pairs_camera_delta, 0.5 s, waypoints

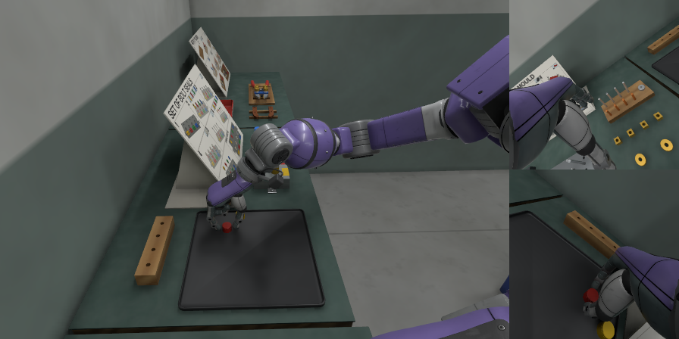R -65 129 720, 1 84 54, -99 7 -9, 14, tips 15 27 124, 15 68 125, 6 43 74, -10 40 66. L 102 190 227, 1 84 54, 100 -1 0, 96, tips 15 12 123, 21 -106 124, 4 -106 125, -13 -107 122. Base. Camera 516, -1 -84 -54

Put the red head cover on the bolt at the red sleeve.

R: position x=+4 y=-18 z=-10 rotation rx=+0.0 ry=+0.0 rz=+0.1 grip=-8 thumb thumb_x=+0 thumb_y=+4 thumb_z=+0 index index_x=+0 index_y=-7 index_z=+0 middle middle_x=+0 middle_y=+0 middle_z=+0 ring ring_x=+0 ring_y=+0 ring_z=+0 | L: position x=+0 y=+0 z=+0 | base forward=+0 left=+0 turn_left=+0.0
